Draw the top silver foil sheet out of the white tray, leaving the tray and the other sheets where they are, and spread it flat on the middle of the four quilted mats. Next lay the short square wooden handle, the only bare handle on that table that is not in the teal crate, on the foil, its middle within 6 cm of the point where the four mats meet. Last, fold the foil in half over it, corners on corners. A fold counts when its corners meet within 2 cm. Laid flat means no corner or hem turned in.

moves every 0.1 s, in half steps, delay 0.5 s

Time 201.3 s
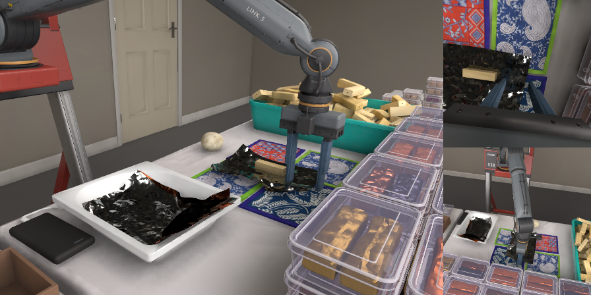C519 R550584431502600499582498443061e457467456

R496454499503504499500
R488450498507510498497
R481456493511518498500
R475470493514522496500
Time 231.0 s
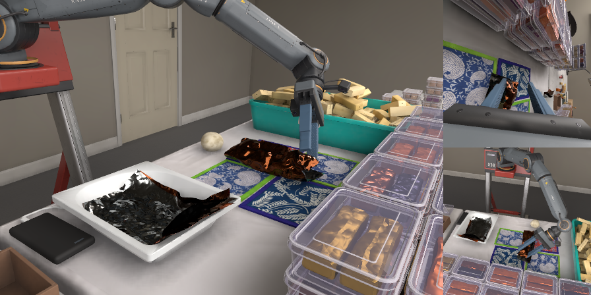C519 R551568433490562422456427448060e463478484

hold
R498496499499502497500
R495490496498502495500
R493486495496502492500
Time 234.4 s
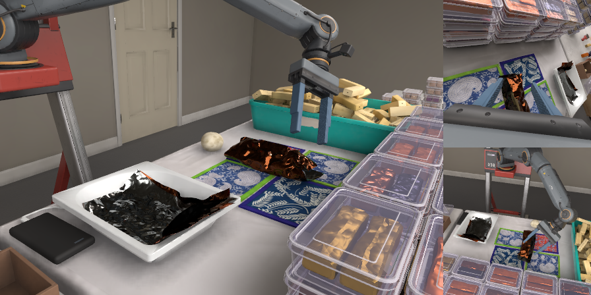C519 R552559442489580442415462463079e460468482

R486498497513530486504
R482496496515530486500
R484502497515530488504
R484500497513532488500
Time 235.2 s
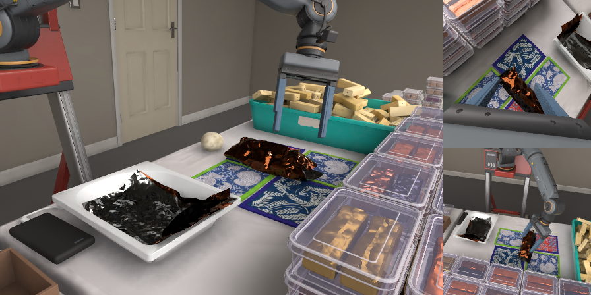C519 R546557441491594467400491500096e453453473

R488508498511532491504
R489512500513532494500
R492512499513532492505
R491516497511530493500
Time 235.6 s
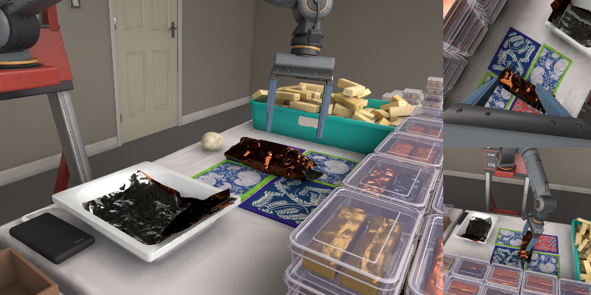C519 R543558440493598479403498524104e450449468

R492520499510528495506
R490526499510524497500
R492526497507518498500
R496518499504508501500
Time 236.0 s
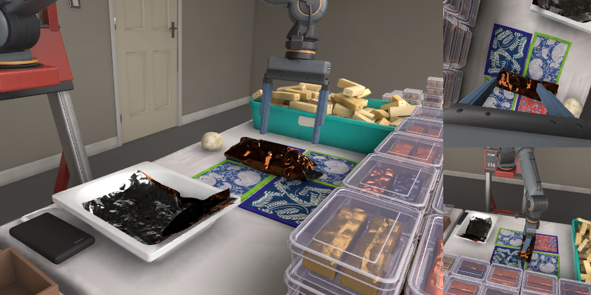C519 R540560440496599490412501548111e448446464

R500506500502502501500
hold
hold
R497506501
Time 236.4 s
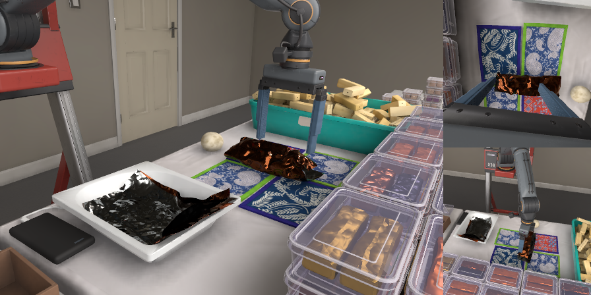C519 R538564439499600499424500566122e446445461

R495514502
R494522504498502499500
R495526507
R499522508500498500500
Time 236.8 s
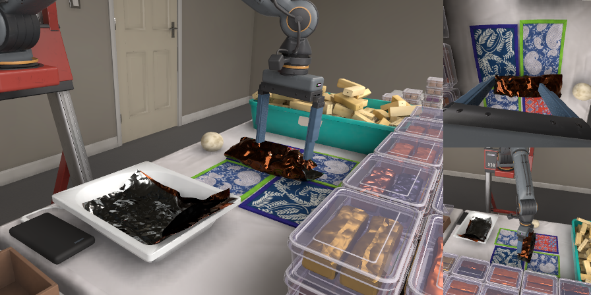C519 R538566439499600501427498569122e447446460

R504518508502496501500
R508516507503494503500
R509516505505494504500
R509516503505494504497
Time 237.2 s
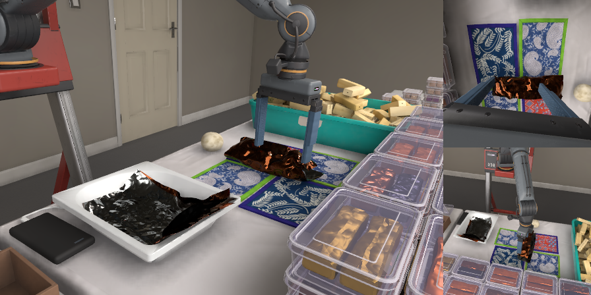C519 R537569440499600501428499569122e447447460

R508516503506496506496
R508514503504496506509
R506508500503498503500
R502504501
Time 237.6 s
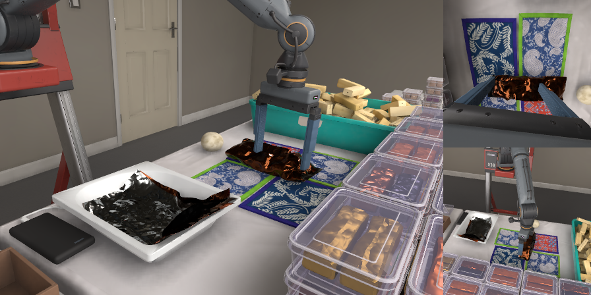C519 R537574442498600501426497567122e449450461

R501502498
hold
hold
hold
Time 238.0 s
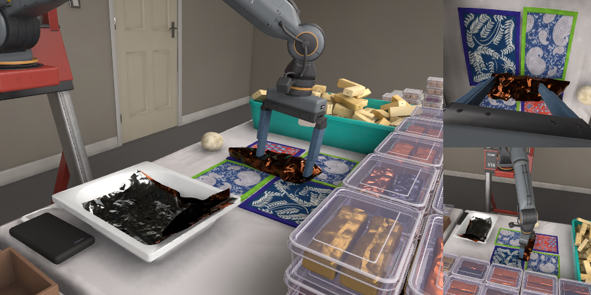C519 R539577442494600505424492564122e453456459

hold
R500500500501500503500
R500502500
R501506498501500503500
R501508498503500503500
R503510499505502504500
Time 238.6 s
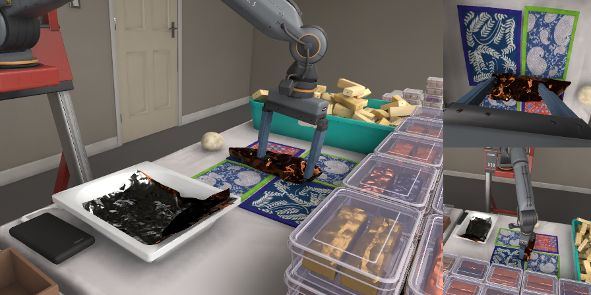C519 R540578442493600506424491564121e453458459

R501510498505502504500
R501510498503500503500
R500512500502500505500
R500510500
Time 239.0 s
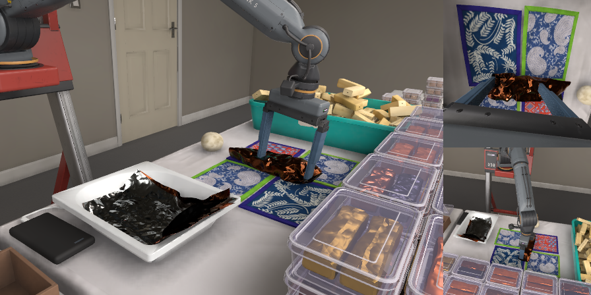C519 R540578442492599507424489564121e454459459

R500510500
R500506500502500501500
R500498500500500500500
R498498499
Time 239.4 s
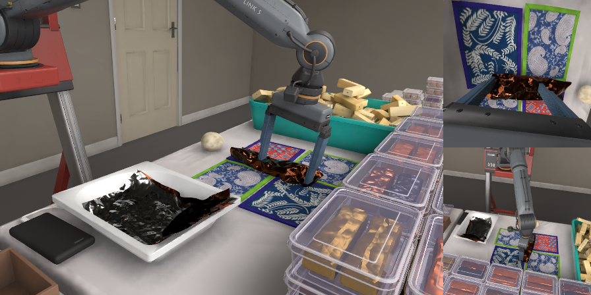C519 R540580442489599510425485564121e456463457

hold
hold
hold
hold
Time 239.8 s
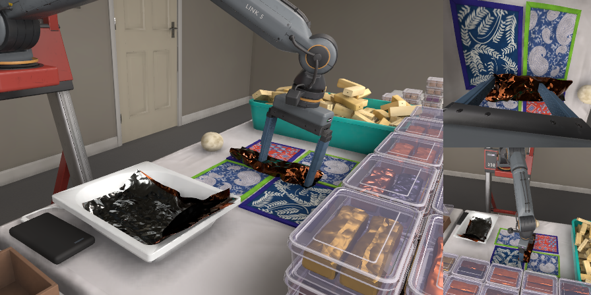C519 R540582442487599511425484564120e457466457

hold
hold
hold
hold
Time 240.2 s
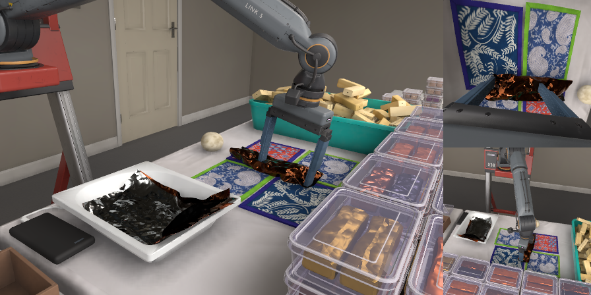C519 R540581442488599510425484564121e456465457

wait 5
R498490499
R498476499
R497462497499500497500
R494454498498500495497
R485454506498496495500
R473464516495492496500
R462474525495490496500
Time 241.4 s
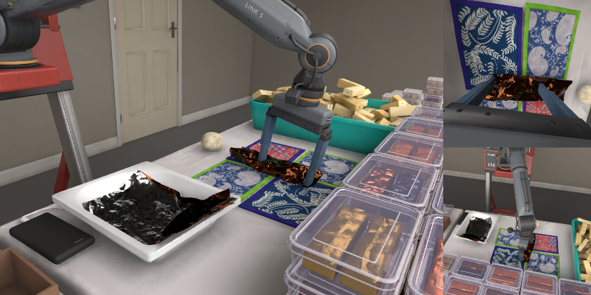C519 R540581442488599510425484564121e456464457

R453480530497488497497
R451490532499486497500
R455498531500486500500
R464502525500488500500
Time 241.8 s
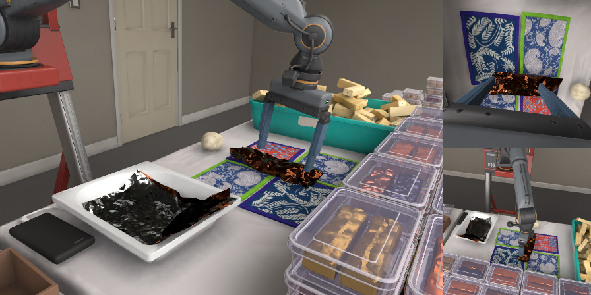C519 R538571442491599509424487563121e452456458

R474502519500492500500
R486500510
hold
hold
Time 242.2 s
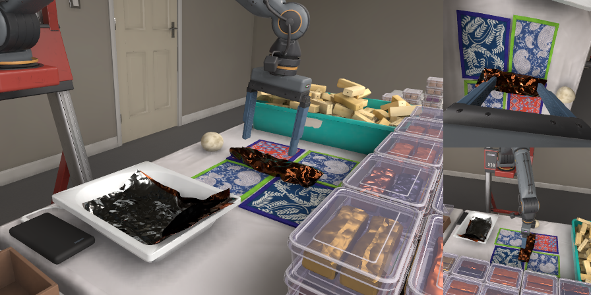C519 R529567448493600505418492556115e444442463

hold
R500506500502498505500
R500514500504498508497
R503520499507498511500
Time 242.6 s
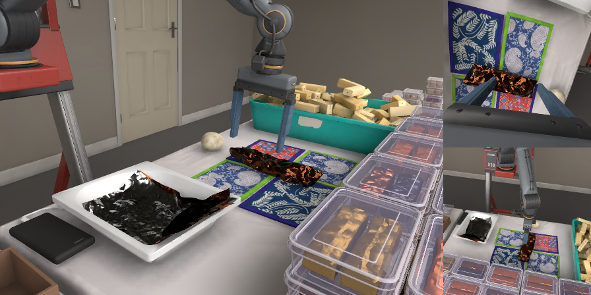C519 R523568452493600504414492551115e441438465

R500524500508496513500
R500522500506496513500
R501514503506498508500
R500508500
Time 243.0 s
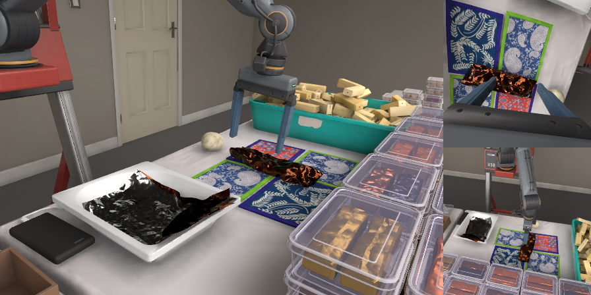C519 R523568452490599506414489550115e442439465

hold
R500498500
hold
hold
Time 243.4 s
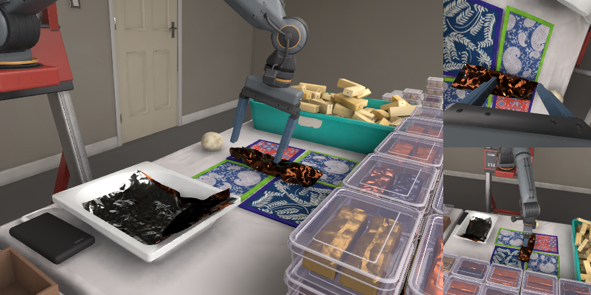C519 R523573452481598510415479547112e448447463

R500502500
R500504500
R500506500
R500508500
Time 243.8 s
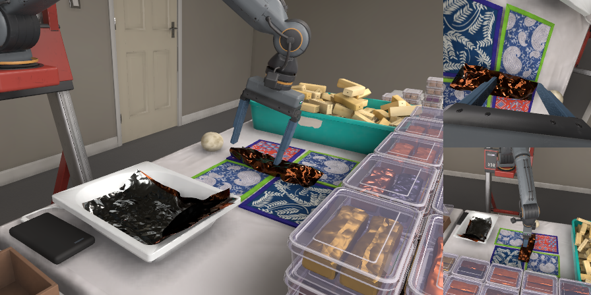C519 R523574452480597511415477547112e449448462

R500510500
R500510500
R500498500
hold
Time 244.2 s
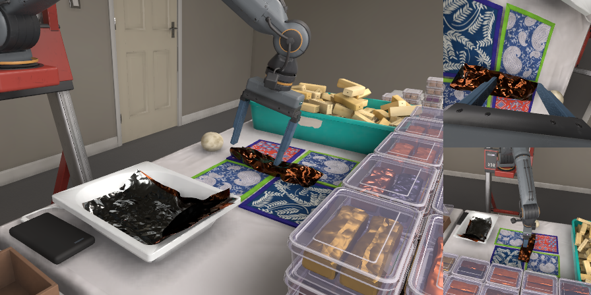C519 R523574452480597511415478547112e449449462

hold
hold
hold
hold
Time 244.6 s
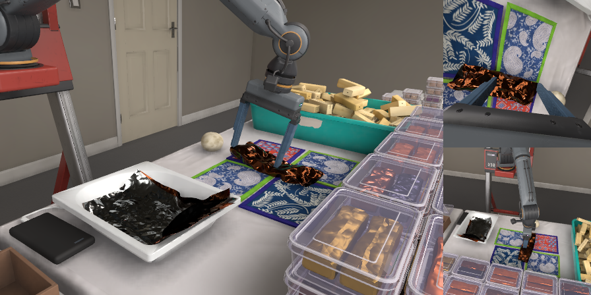C519 R523575452481598511415478547111e449449462

hold
hold
hold
hold
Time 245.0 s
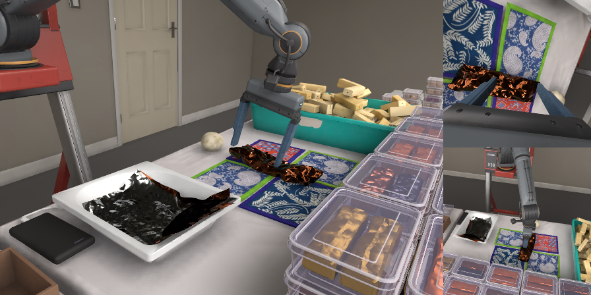C519 R523575452481598511415478547112e449449462

R500502500498500499500
R498504499497500497500
R497506501496500492500
R497508501495502490500
R497510501493502489500
R497508501493500489500
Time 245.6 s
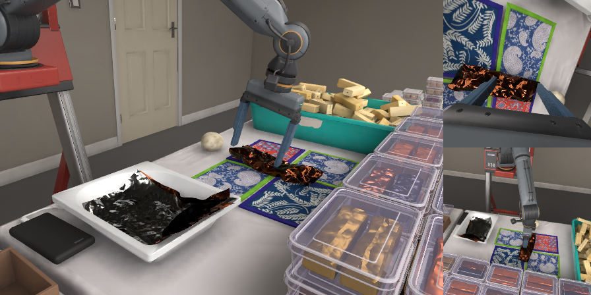C519 R523575452481597511415478547112e449449462

R497510501493500489500
R500510500493500489500
R498510499493500489500
R498510499493500489503
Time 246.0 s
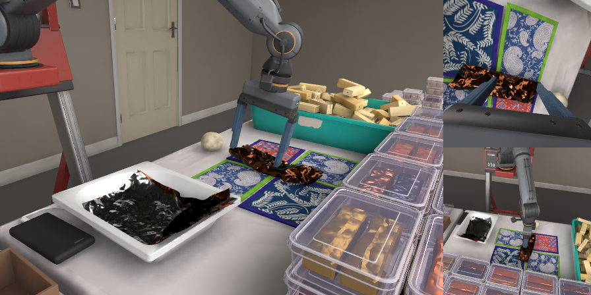C519 R523576452486599508414484548112e447446463

R498508499493500489500
R498508499495500490500
R498506499496500492500
R500506500496502494497
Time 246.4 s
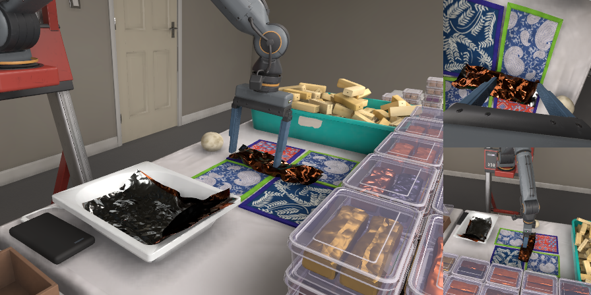C519 R523578452495600502413495549112e444441465

R499504502
hold
R500502500501500503509
hold
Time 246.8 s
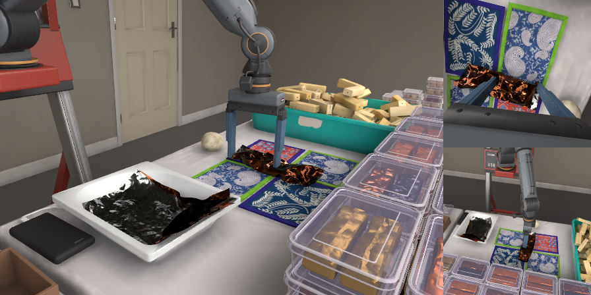C519 R522580452504600497413505549115e442438467

hold
hold
hold
hold
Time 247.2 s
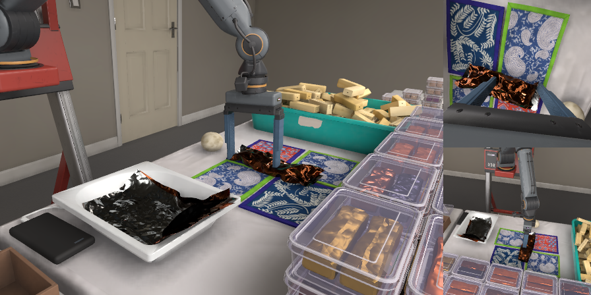C519 R522580453507600495414509550115e441437468

hold
R500494500503500503500
R498484499504500508497
R500472500507500511500
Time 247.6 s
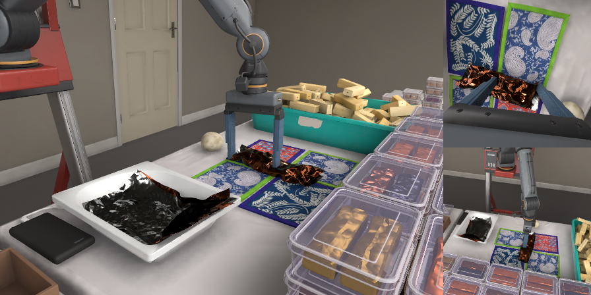C519 R523580453507600496414508550114e441437468

R501462504509504511488
R501460504507510511500
R504464508505518510473
R504478508504522506500
R504490508501522503482
